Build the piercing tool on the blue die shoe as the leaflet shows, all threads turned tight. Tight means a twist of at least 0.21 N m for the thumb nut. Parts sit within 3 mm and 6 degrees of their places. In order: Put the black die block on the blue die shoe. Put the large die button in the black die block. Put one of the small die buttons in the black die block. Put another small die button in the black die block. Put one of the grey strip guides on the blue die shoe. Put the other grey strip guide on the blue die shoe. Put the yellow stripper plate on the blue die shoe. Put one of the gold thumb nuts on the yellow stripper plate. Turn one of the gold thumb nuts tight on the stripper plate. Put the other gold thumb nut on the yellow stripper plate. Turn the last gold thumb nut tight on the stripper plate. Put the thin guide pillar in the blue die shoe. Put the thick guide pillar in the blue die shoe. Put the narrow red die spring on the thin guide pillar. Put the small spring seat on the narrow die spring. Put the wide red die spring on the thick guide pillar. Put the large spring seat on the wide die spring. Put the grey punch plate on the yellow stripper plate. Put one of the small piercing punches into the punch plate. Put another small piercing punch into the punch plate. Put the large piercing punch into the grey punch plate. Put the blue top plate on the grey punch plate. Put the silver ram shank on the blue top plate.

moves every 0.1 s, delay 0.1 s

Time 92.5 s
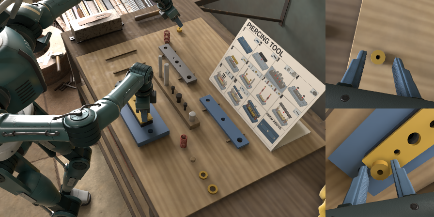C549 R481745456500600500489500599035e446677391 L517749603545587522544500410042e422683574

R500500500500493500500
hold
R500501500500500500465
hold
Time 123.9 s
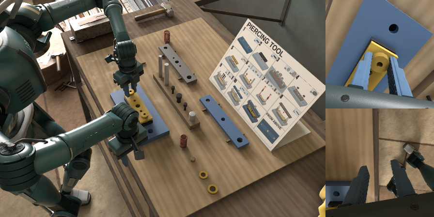C549 R472731400500600500424500435035e421654349 L465745485500600500579500562025e440679555

L500501500500515500500e500498500
hold
hold
hold
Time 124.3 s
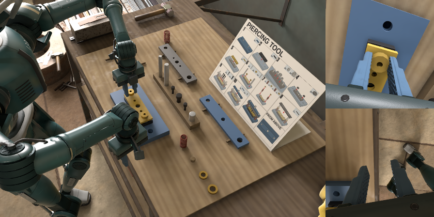C549 R472731400500600500424500435035e421654349 L465745485500600500586500551025e440678555

L500501500500500500510
hold
hold
hold
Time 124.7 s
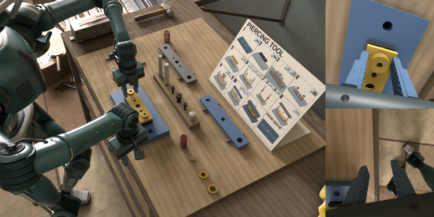C549 R472731400500600500424500435035e421654349 L465746485500600500586500551035e440679555

L500500499500493500500
L500500500500481500500
L500500500500468500500
L500500500500457500500
